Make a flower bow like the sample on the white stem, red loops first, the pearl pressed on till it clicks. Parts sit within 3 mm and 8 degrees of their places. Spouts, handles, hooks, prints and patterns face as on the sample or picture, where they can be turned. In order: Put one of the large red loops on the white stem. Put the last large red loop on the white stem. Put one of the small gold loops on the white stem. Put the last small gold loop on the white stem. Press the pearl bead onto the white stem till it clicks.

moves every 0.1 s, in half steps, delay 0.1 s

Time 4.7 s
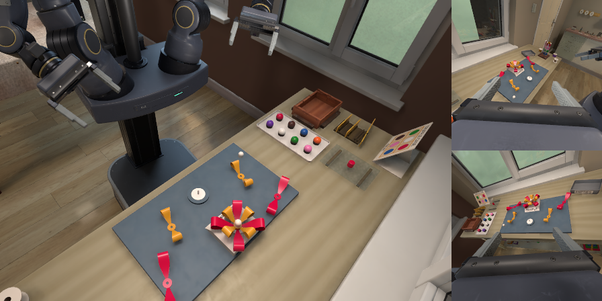C548 R434615387579553469449529419110e380523454 L528601446477536410403491521110e494524527

hold
B497505506
B491516520
B484528535
B480533541
B483529536
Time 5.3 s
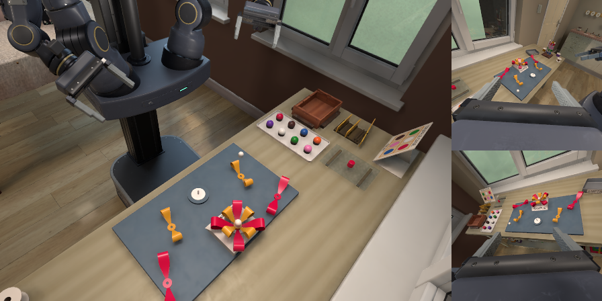C548 R445615396581553475455529416110e384523458 L534601462483536408401491514110e494524537

B490517521
hold
hold
hold
L502500502
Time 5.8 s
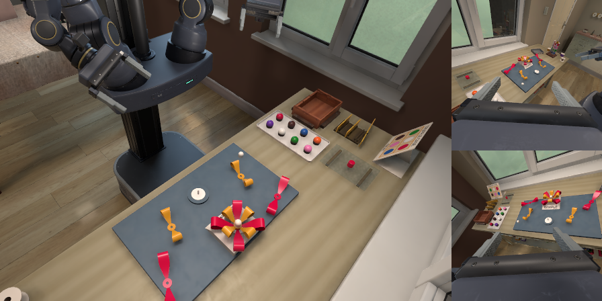C548 R452615403582553479459529414110e390523463 L537601473488536408401491509110e494524551

R502498504
hold
hold
R501506490500502504460 L501508488502502500460
R505516476499506508460 L507522473504504498460
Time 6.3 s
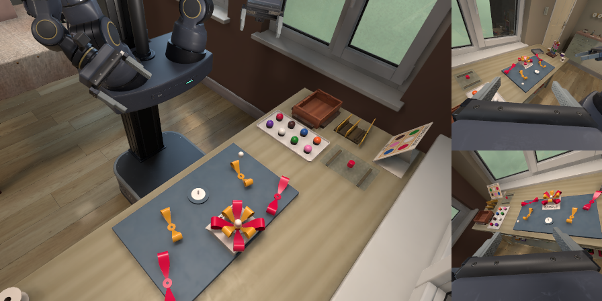C548 R452615403582553479459529413110e390523463 L538601474488536408401490509110e494524550

R511532455501514514460 L516540447508506497460
R515544437502520520500 L520554428511508495500
R518552425501522524500 L521562416513510495460
R519556420503524528460 L523568412513510495460
R519558420505524529460 L525568412513510493465
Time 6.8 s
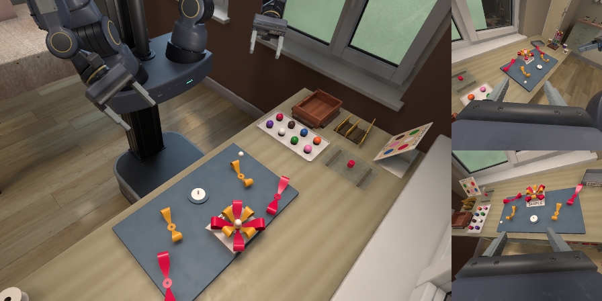C548 R456625388568566469443522421077e389524448 L542614457482545412402492516067e513527544

R516554421505522525469 L523566416513510493500
R513544437504518519500 L517552433511508495500
R509534451503516512500e529516439 L514540447508506497500
R508526461503514508500e545508458 L513532457506506497500
R508528459503514508500e564506465 L513532457504506496500
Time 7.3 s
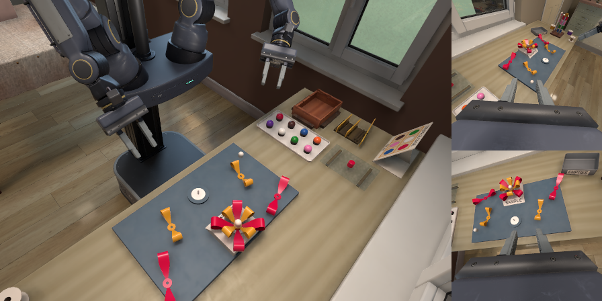C548 R460638372549578463427514433039e395528425 L548628438477553419403494524040e532536528

R513532451499514506500e584506467 L515538449502506496500
R512530447498514504500e592508472 L514540445502506496500
R512532443496516504500e601514473 L516544443502506496500
R517540431492518499500 L520552430502508496500
R523546420484522496500 L523560418500510498500
